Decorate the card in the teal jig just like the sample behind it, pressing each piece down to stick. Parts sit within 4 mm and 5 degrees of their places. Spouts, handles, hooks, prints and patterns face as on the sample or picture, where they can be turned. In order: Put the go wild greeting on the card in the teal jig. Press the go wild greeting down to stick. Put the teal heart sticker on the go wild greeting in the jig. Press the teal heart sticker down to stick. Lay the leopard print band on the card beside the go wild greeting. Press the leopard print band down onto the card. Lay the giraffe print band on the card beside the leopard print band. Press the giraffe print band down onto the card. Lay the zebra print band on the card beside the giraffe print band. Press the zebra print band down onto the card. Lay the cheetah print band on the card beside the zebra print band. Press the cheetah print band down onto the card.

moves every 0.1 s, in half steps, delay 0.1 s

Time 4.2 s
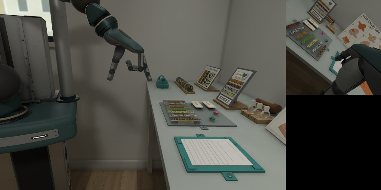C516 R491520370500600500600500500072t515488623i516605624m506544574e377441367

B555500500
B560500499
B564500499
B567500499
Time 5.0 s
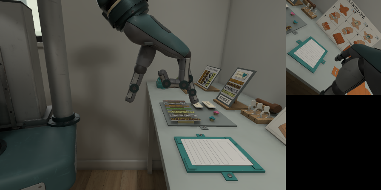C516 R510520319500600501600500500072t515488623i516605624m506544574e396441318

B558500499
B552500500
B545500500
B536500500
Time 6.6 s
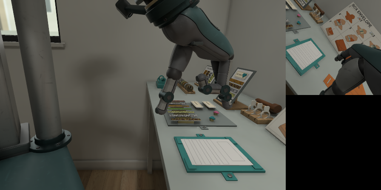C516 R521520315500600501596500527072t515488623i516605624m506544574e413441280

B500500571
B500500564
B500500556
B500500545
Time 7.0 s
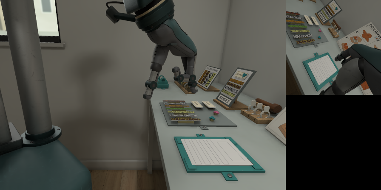C516 R515519335499600500589500546072t515488623i516605624m506544574e416441279

B500500532
R500500500 B500500517
hold
R502500499
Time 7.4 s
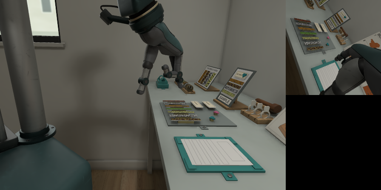C516 R512519343499600500585500553072t515488623i516605624m506544574e418441278

hold
hold
hold
R509500506498498501500t500510501i499490501
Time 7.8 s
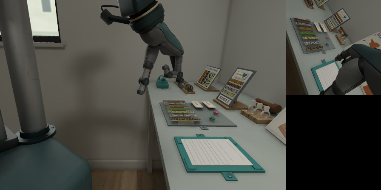C516 R512519343499600500585500553072t515488623i516605624m506544574e418441279

R521500514497496500500t500512501i499489501
R541502527494492499500t500513501i500487501
R556500538492488499500t500512500i500487500
R562502541489486498500t500513500i500487500
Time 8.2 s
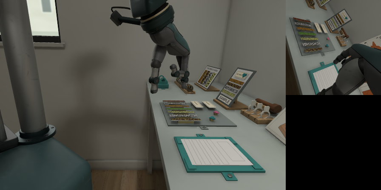C516 R518519346500600497583502556053t515500624i515592625m506544574e424440282

R555502539487484500500t500513500i500488500
R539500528487482500500t500512500i500489500
R530500520486480498500t500509500i500495500
R541502527486478498500t500502500i500495500
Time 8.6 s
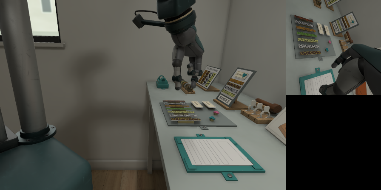C516 R529520353500599487575508566030t515515624i515577625m506544574e438440291

R556502538484476499500t500502500i500498500
R564504542484476499500i500497500
R559502538487480500500t501511498i501488498m500500498
R541500527490486500500t500504500i500496500m500500499
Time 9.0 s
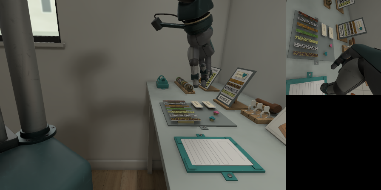C516 R541520361504597476562516577026t515518624i515574625m506544574e451442300

R523500517494490499500t500499500i500502500m500500501
R510500507t499496501
Rm500500501
Rt500499500
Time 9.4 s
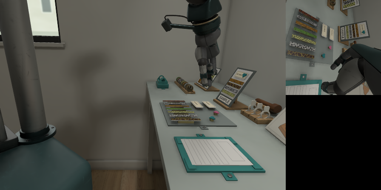C516 R546520364505596473558519580023t515520624i516573625m506543574e458445305

R500498500
hold
R502502506503504500500
R504508515507508500500
R509514528513516500500
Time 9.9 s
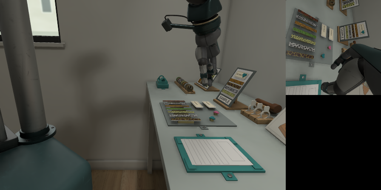C516 R546520364505596474558518579024t515519624i516574625m506543574e458445305

R513520540518524501500
R518528554527534502500
R520534563534540502500
R522538569538540504500
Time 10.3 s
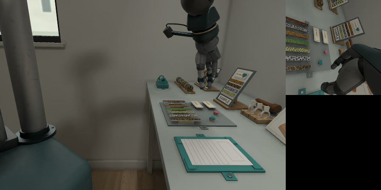C516 R549525373501599486571509569024t515519624i516574625m506543574e461447308

R521540570539540505500
R522540571542540506500
R522540569543540507500
R521540570544538509500
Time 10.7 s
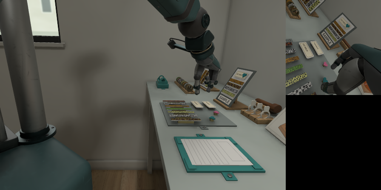C516 R554533389497599515589496546024t515519624i515574625m506543574e466451314

R522542571546536510500
R522546569546534510500
R520548565544530512500
R515546556538524511500
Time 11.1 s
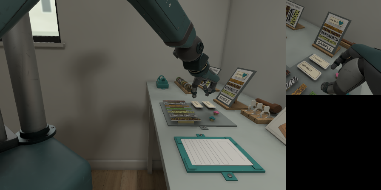C516 R558542405498588547598493518024t515519624i515574625m506543574e473458322

R513540543530520510500
R509528528522512506500
R506518518514508502500
hold
